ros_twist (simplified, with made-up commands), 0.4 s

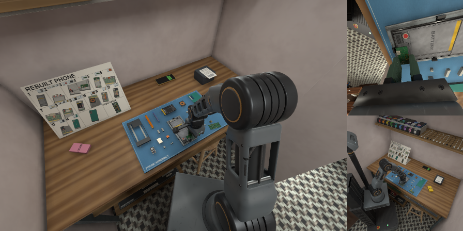R 395 138 46, -1 -1 -100, 76 65 -1, 21. Base. Head 10 53. Camera 13 179 696, 60 10 -80, 17 -99 0

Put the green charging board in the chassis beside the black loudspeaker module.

twist: {linear: {x: 0.001, y: 0.000, z: -0.018}, angular: {x: 0.00, y: 0.00, z: 0.00}}
gripper: {position: 0.017}
cmd_vel: {linear: {x: 0.000, y: 0.000}, angular: {z: 0.000}}
head: {pan: 0.00, tilt: 0.00}
